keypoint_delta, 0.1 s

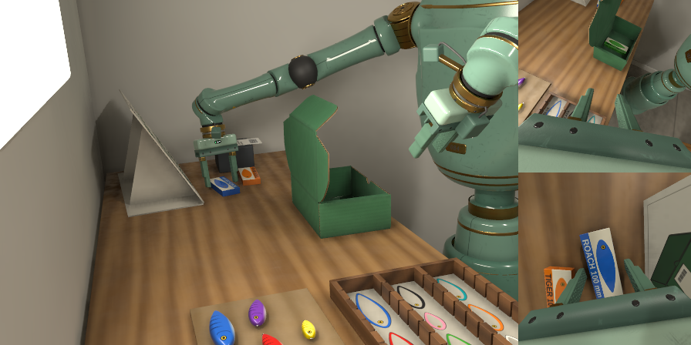R -135 441 1447, 9 98 -18, -91 0 -41, 69. L 260 232 870, -29 75 60, 90 0 44, 40. Base. Camera 466, -2 28 96, 100 7 0

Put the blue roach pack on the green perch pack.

R500508499498500501498499501 L500500500500500500500500500 B500500500
